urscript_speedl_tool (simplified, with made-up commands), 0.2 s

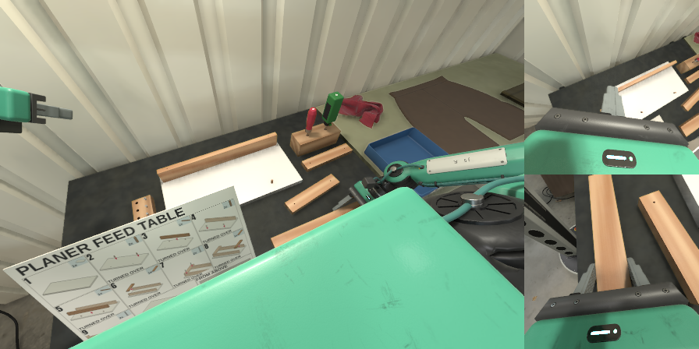R 265 631 277, -62 74 -27, -40 0 92, 58. L -410 274 348, 11 73 67, 98 1 -18, 0. Base. Head -25 55. Camera 649, 0 82 58, 100 0 0

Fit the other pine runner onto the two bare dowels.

right: speedl(in_tool([0.023, 0.000, -0.026, 0.00, 0.00, 0.00]), a=5)
right: rq_move(145)
left: speedl(in_tool([0.008, 0.018, -0.001, -0.09, -0.04, -0.03]), a=5)
left: rq_move(220)
set_base([0.000, 0.000, 0.00])
set_head([0.00, 0.00])
